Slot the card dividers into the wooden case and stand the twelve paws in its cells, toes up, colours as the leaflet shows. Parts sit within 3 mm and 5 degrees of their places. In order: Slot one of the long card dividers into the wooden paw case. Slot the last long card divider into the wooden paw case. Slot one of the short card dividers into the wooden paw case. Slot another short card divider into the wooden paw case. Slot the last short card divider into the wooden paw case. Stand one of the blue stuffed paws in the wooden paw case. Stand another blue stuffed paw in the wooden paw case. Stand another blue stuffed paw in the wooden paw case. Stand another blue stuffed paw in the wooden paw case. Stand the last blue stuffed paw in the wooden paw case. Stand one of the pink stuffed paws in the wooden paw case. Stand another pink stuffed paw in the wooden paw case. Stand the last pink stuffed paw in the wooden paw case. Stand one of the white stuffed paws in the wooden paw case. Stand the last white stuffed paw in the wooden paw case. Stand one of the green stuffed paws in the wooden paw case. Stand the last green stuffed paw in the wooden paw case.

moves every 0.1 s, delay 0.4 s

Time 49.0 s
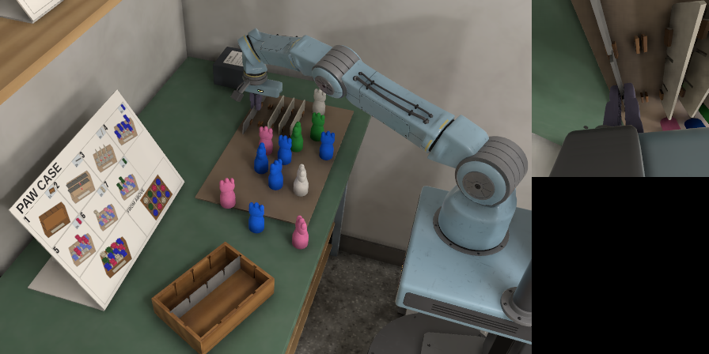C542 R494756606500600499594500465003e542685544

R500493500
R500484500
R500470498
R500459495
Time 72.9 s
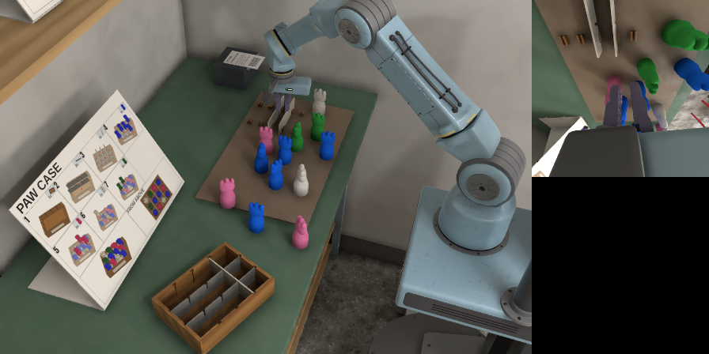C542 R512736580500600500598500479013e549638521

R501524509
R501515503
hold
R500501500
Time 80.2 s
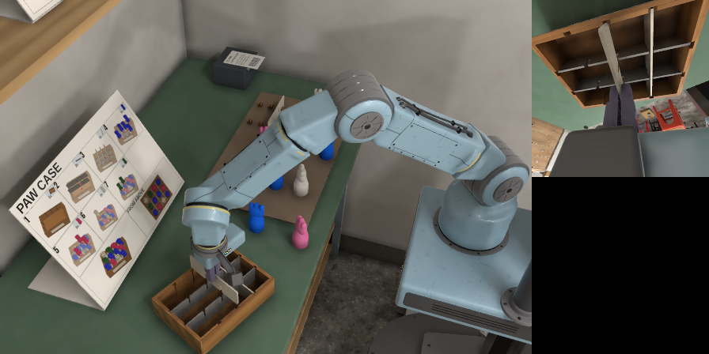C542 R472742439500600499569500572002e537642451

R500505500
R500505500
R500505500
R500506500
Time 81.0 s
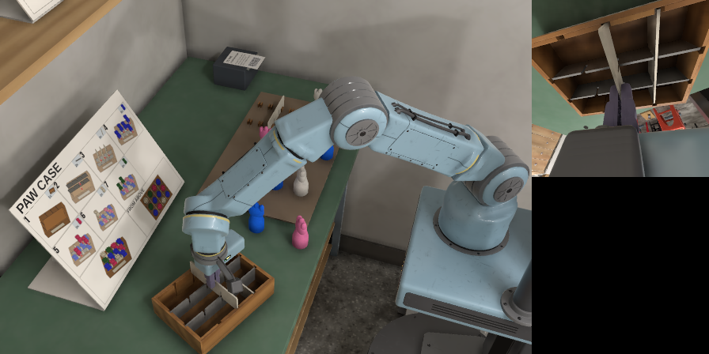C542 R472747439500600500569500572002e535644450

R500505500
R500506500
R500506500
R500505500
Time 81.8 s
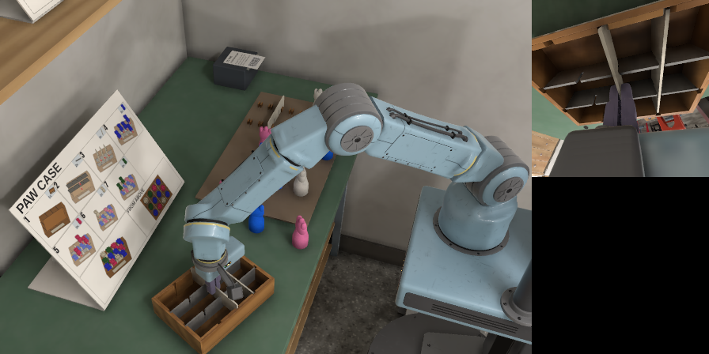C542 R472752439500600500569500572002e533647449

R500505500
R500504500
R500503500
hold
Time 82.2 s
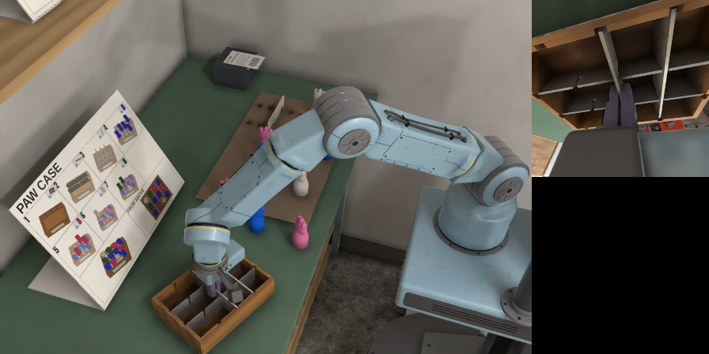C542 R472754439500600500569500572002e532649449

hold
R500500500
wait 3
R500500500500500500510
R500500500500500500507
hold
hold
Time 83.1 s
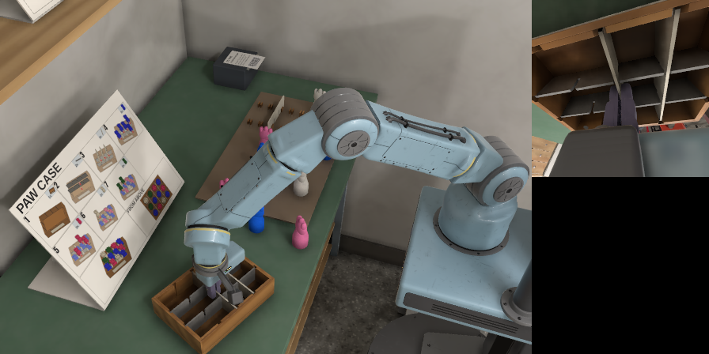C542 R472755439500600500569500572002e532650449

hold
R499500499
R498499499
R499494499
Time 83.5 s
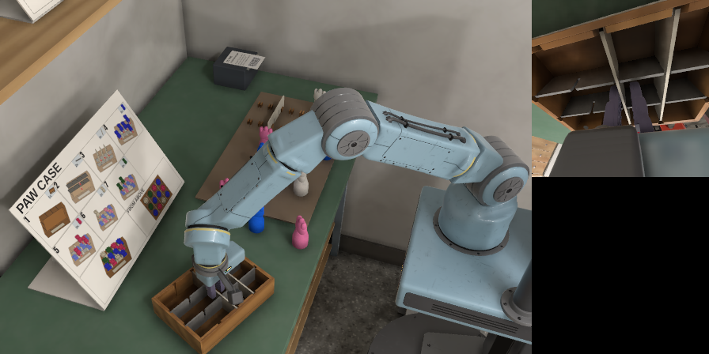C542 R472755439500600500569500572013e532650449

R500485500
R501472503500501500500
R502463510500502500500
R505462523500504500500
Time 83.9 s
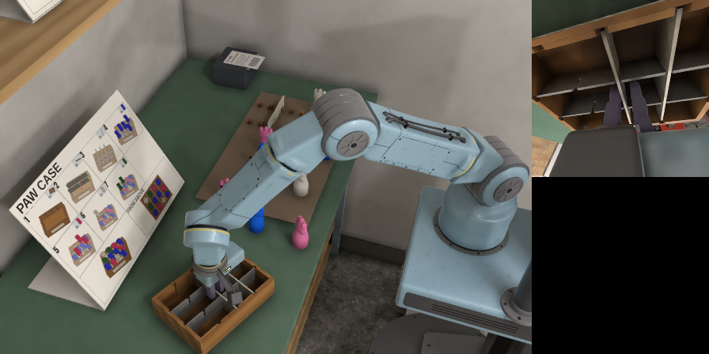C542 R472755439500600500569500572013e532650449

R507468535500507500500
R509482545500510500500
R510494550500510500500
R510499552500510499500
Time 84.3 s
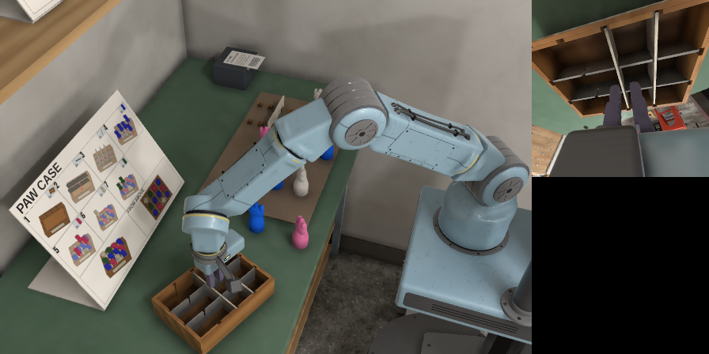C542 R472744440500600500570500571013e536643450

R510500552500511499500
R511500552500511500500
R511500553500511500500
R511500553500511500500
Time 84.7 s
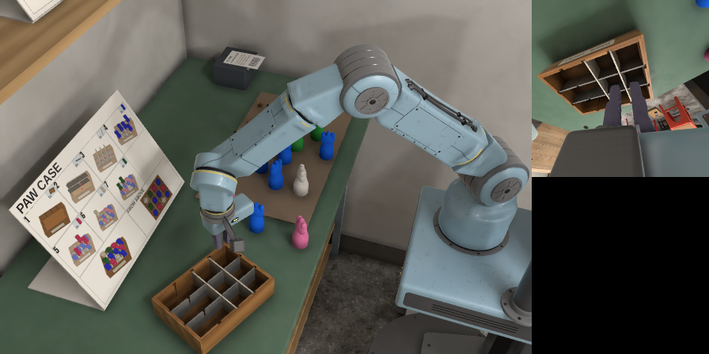C542 R476736459500600500579500562013e541634460

R510500552500510500500
R511500552500510500500
R511500553500511500500
R510500552500511500500
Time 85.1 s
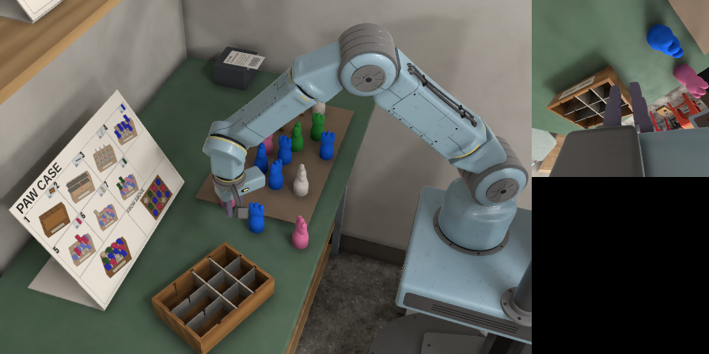C542 R481735481500600500588500548013e542631471

R511500552500511500500
R511500553500511500500
R510500552501510500500
R510500553501510500500
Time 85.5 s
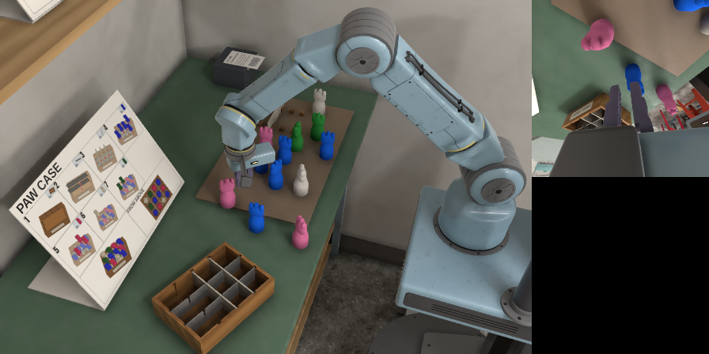C542 R487735504500600500594500533013e543630482

R511500551500510500500
R511500552500511500500
R511500553500511500500
R510500552500511500500
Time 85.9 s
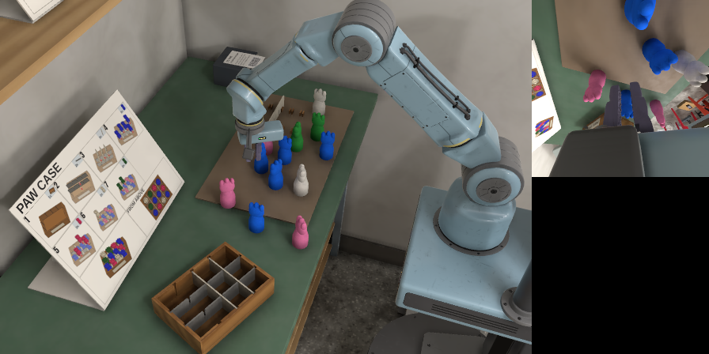C542 R492735527500600500599500517013e544631494

R511500552500511500500
R510500552500511500500
R510500551500510500500
R511500552500510500500
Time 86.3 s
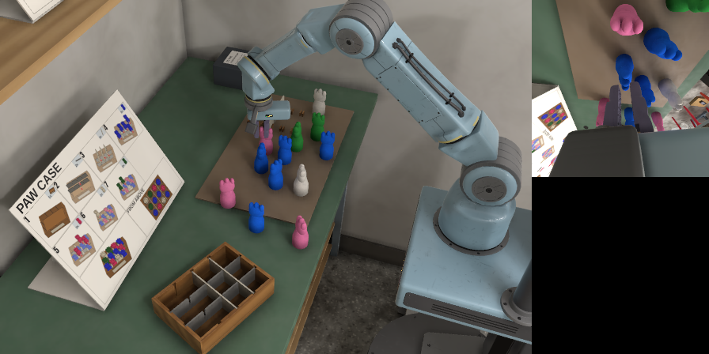C542 R497735550500600500600500501013e545635506

R511501553500511500500
R510504551501511500500
R510509548501510500500
R508520536500507501500
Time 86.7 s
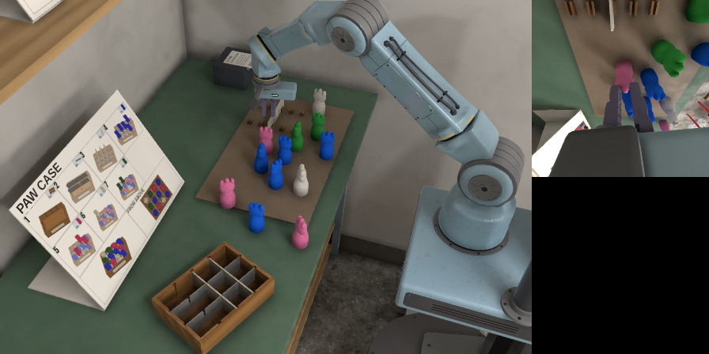C542 R502735573500600500599500485013e545641518

R505528522500504501500
R501525510500502500500
R500517503
R500508501
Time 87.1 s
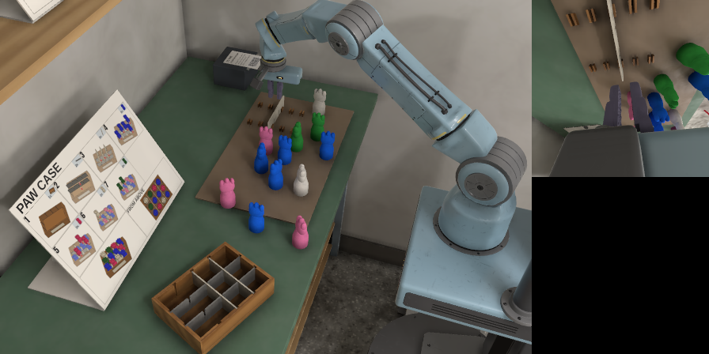C542 R507737595501600500595499469013e546652532

hold
hold
R500506499
R500512499
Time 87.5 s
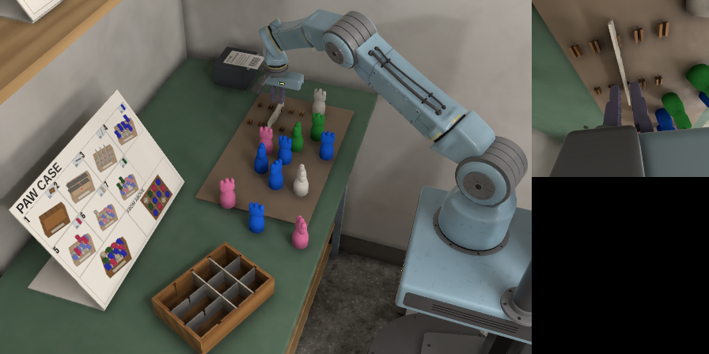C542 R509747601500600499594500465013e546661538

R500518499
R501519500
R502514499
R502507499
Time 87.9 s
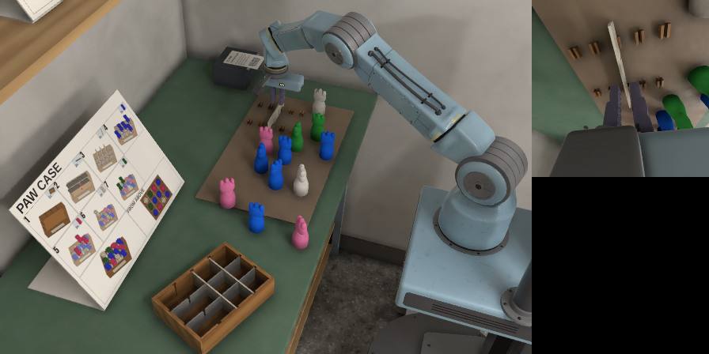C542 R509749601500600500594500465013e546661538

hold
hold
R500500500501500500487
hold
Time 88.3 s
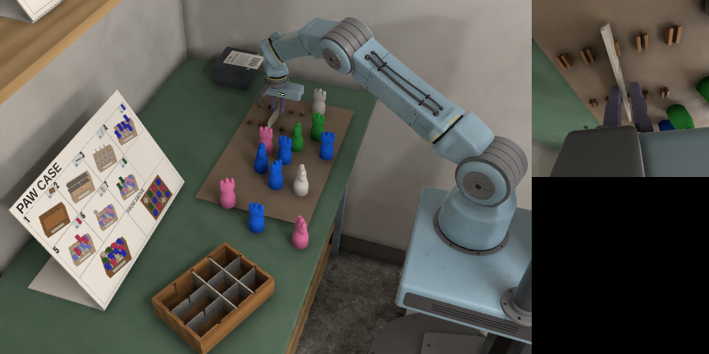C542 R509756601500600499594500465013e545665539

hold
hold
hold
hold
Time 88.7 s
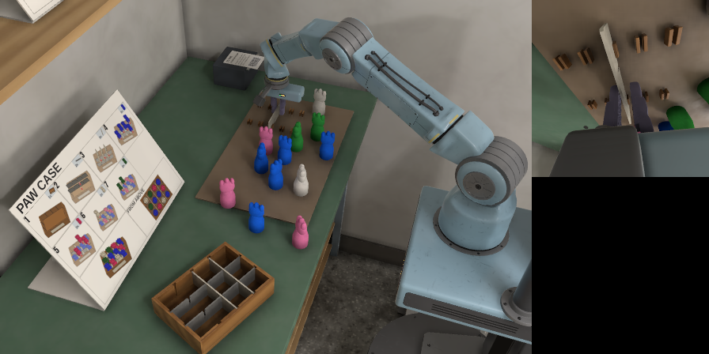C542 R509756600500600500594500465013e545665539

hold
hold
R500494500
R500485500
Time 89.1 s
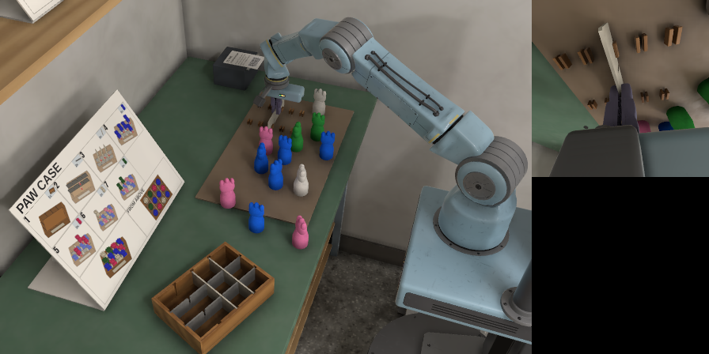C542 R509756600500600500594500465002e545664538

R500471499
R499461496499499500500
R497454488499497500500
R495456478500496500500
R491464465500494500500
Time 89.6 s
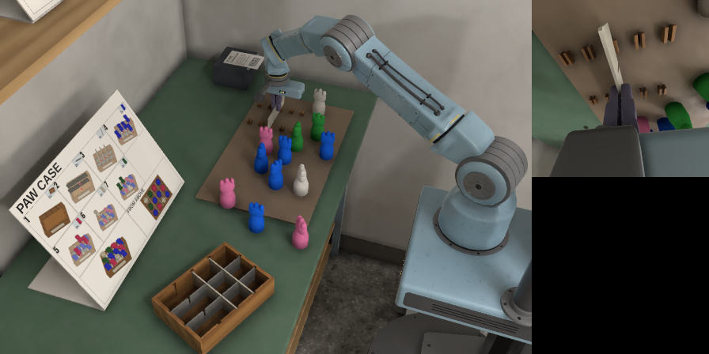C542 R509752600500600500594500465002e545663538

R489477456500492500500
R487489450500490500500
R487496447500489500500
R487499447500490500500
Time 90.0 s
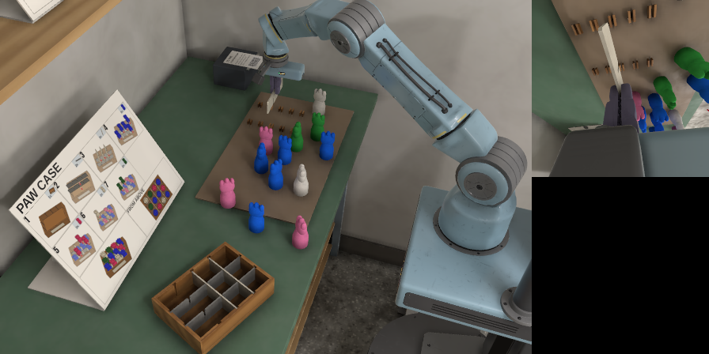C542 R507733593500600500595500470002e547650532

R487500448500490499500
R487500447500490499500
R487500447499490500500
R488500448499490500500
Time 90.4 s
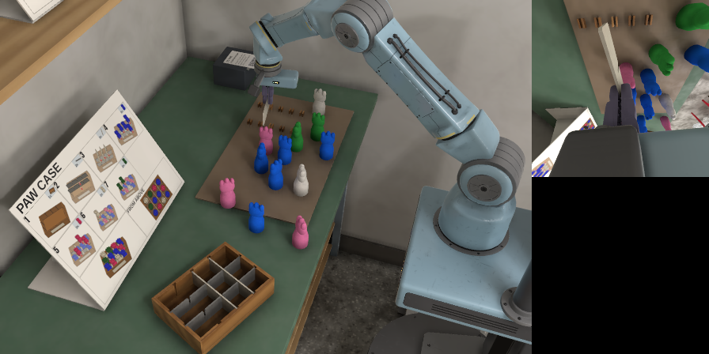C542 R502729572499600500599501484002e547638517

R488500448500490500500
R487501446500489500500
R487500447500489500500
R487500448500490500500
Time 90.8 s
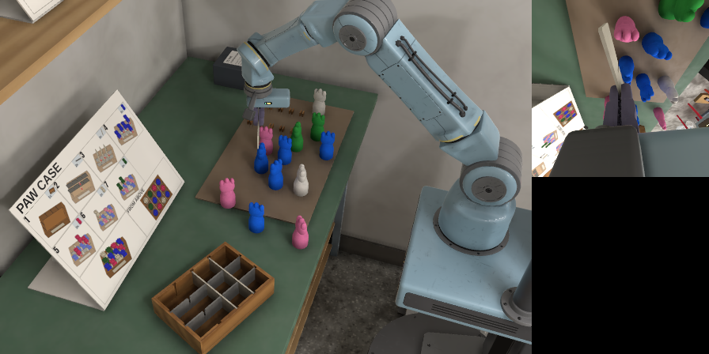C542 R495728548500600500600500500002e546632504

R487500448500490500500
R487500448500490500500
R487500448500490500500
R487500447500490500500
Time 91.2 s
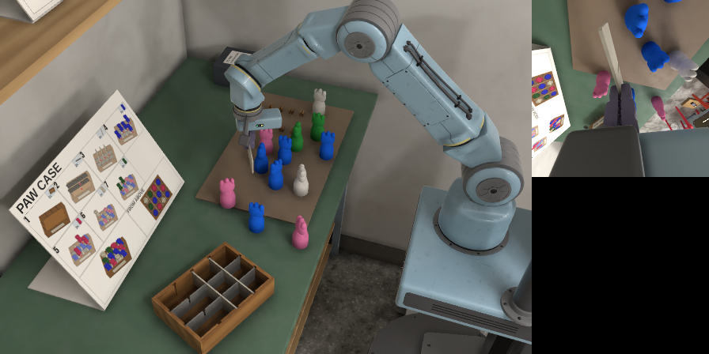C542 R490729528500600500599500514002e546629493

R487500448500490500500
R487500447499489500500
R487500446499489500500
R488500448500490500500
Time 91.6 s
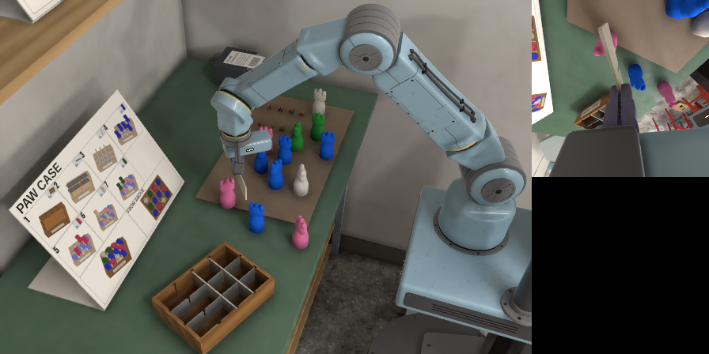C542 R483729502500600500595500531002e545628481

R487500447500490500500
R487500447500490500500
R487500448500490500500
R488500448500490500500
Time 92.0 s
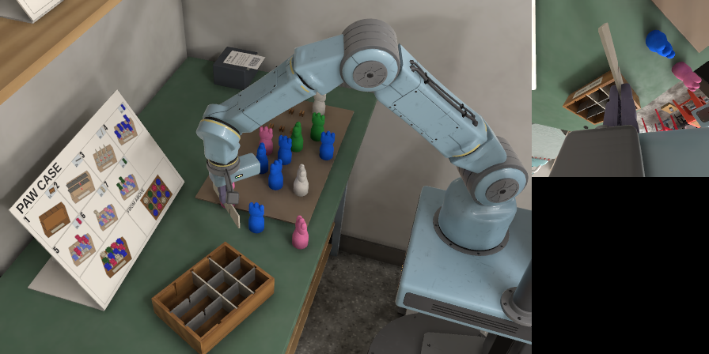C542 R477729479500600500589500546002e543630471

R487500447500490500500
R487503447500490500500
R488509451500490501500
R491520463500492501500
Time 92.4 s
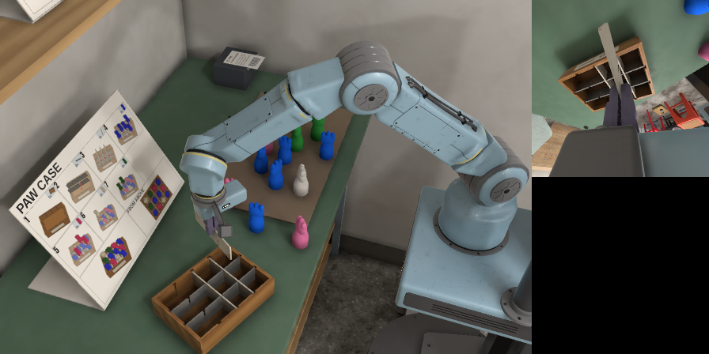C542 R471728456500600500581500559002e541634460

R494529477500495500500
R497527489
R499518496
R500508499
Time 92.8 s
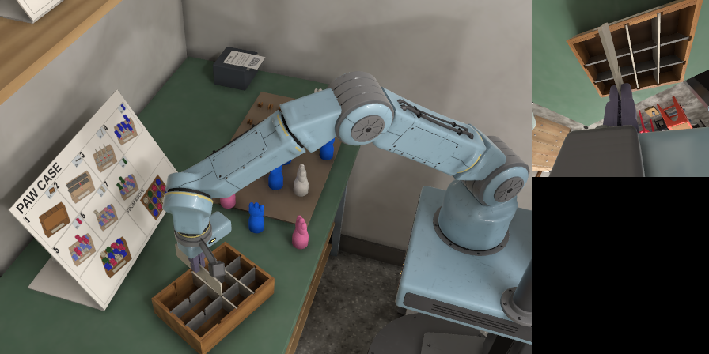C542 R465731435500600500571500570002e537642449

hold
hold
hold
R500502500
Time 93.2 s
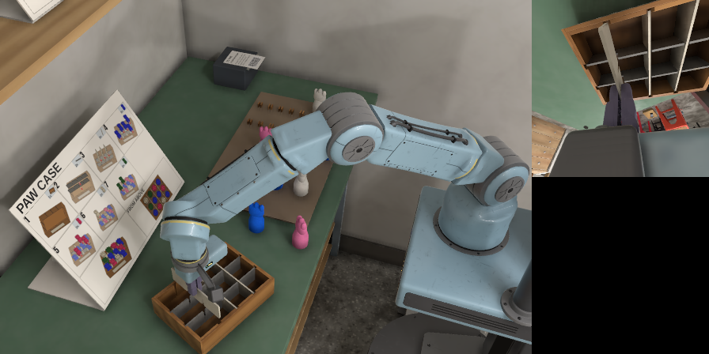C542 R464741430500600500569500572002e533649445

R500504500
R500505500
R500506500
R500506500
R500505500
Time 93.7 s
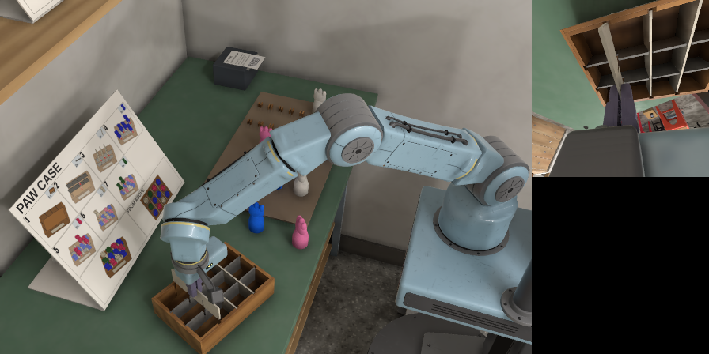C542 R464742430500600500569500572002e533650445

R500505500
R500506500
R500506500
R500506500
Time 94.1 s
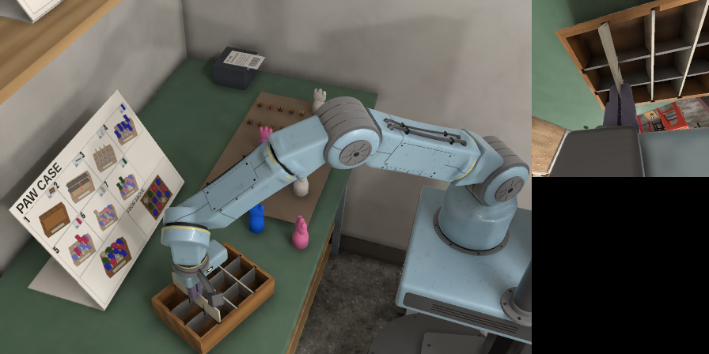C542 R464745430500600500569500572002e532651445

R500506500
R500506500
R500505500
R500505500
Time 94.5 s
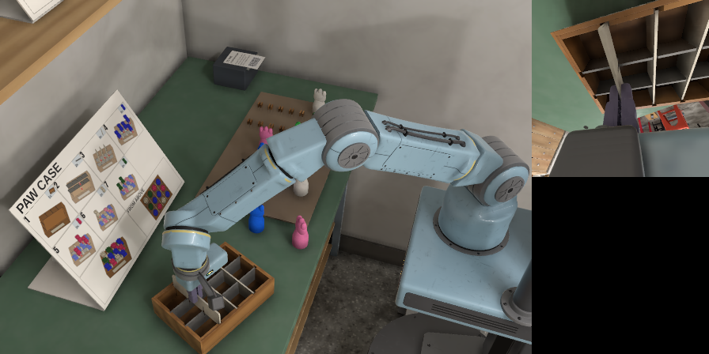C542 R464747430500600500569500572002e532653445

R500506500
R500506500
R500505500
R500505500
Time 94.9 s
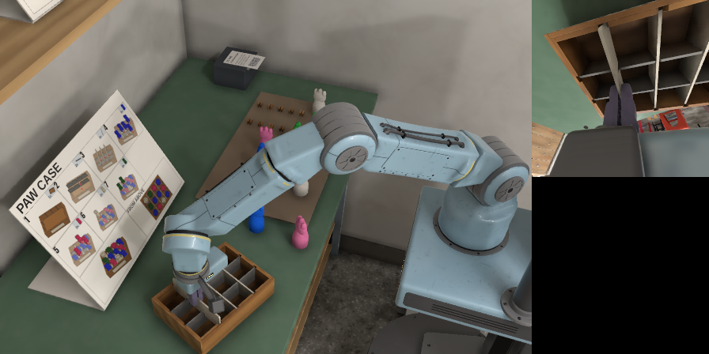C542 R464749430500600500569500572002e531654445

R500506500
R500506500
R500506500
R500506500
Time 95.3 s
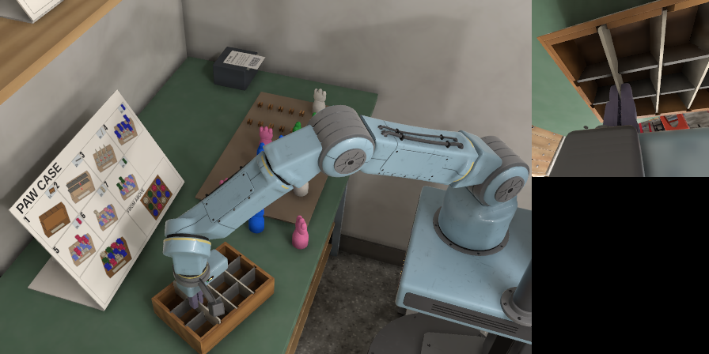C542 R464752430500600500569500572002e530655444

R500505500
R500504500
R500503500
hold
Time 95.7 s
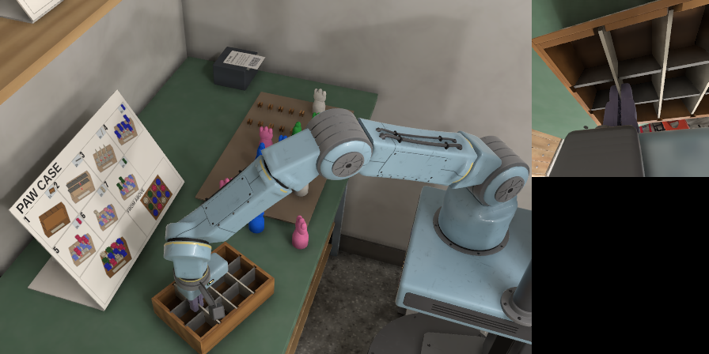C542 R464755430500600500569500572002e530657444

hold
R500500500
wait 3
R500500500500500500510
R500500500500500500507
hold
hold
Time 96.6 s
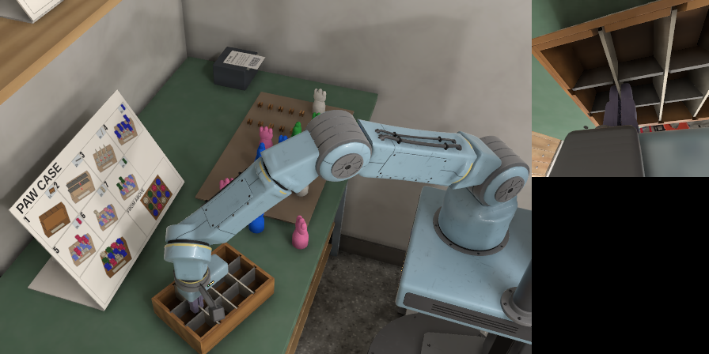C542 R464755430500600500569500572002e529658444

hold
R499501499
R498500499
R499494499
R500486500
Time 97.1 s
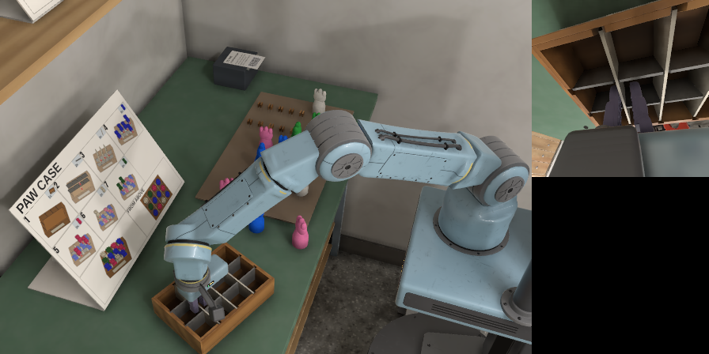C542 R464755430500600500569500572013e529658444

R502473503500499500500
R504463508500498500522
R510462520500496500500
R515469533500493500500
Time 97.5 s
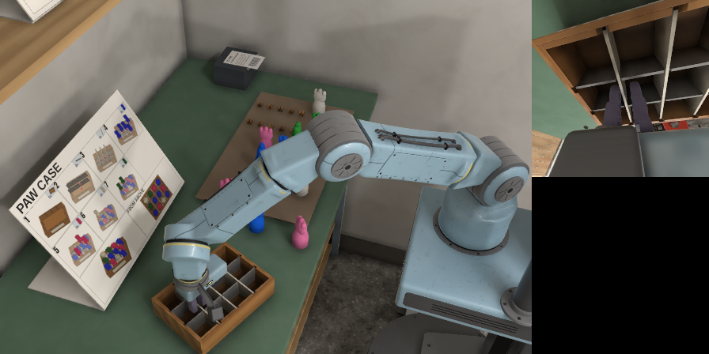C542 R463754430500600500569500572013e529658444

R520481543500491500500
R522493547500491500500
R522499548500491499500
R523500549500490499500
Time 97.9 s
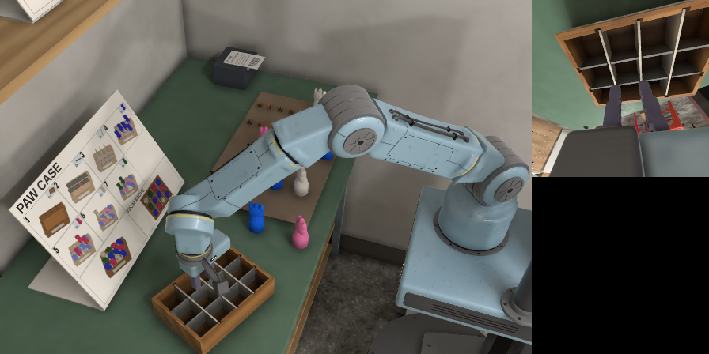C542 R466739436500600500566500575030e534647447

R523500548500490500500
R524500549500490500500
R523500549500490500500
R523500549500491499500
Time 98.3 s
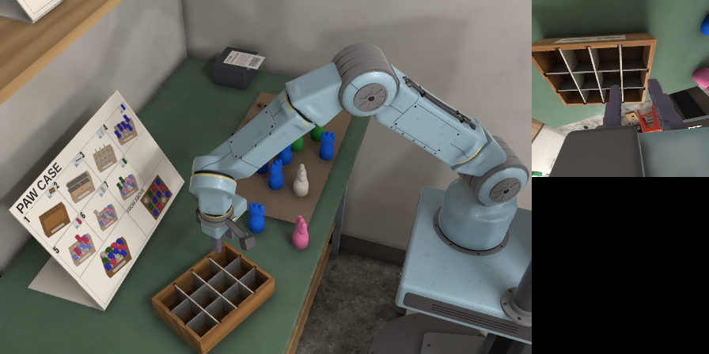C542 R476736456500600500554500584035e540635460

R520501542500492499500
R517503535501493500500
R510507521501496500500
R505510510500498500500
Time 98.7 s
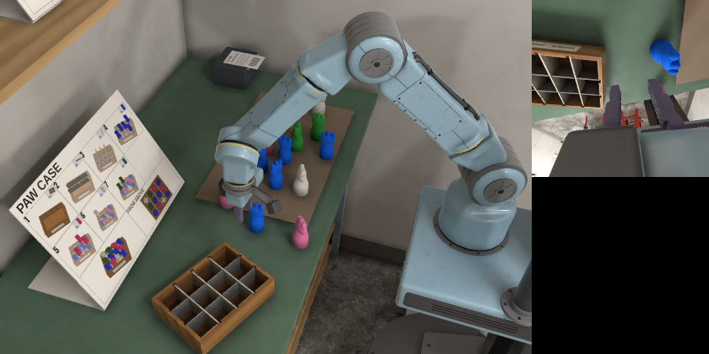C542 R487736477499600500541501591035e545628474

R501508503
R500503501
hold
hold
